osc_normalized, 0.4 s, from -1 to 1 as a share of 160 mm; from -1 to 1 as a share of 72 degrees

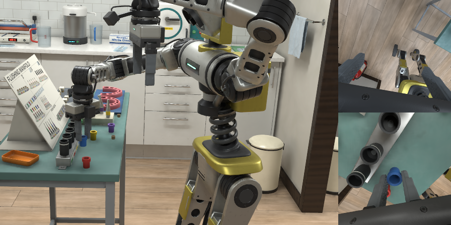R 434 -142 82, 1 0 -100, -83 -55 0, 27. L 338 273 389, 0 0 -100, 0 -100 0, 110. Base. Camera 595 1270 626, -30 -91 -30, -95 30 5

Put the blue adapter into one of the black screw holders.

[0.090, -0.489, 0.287, 0.000, 0.001, 0.059, 1.00, 0.000, 0.000, 0.000, 0.000, 0.000, 0.000, -1.00, 0.000, 0.000, 0.000]
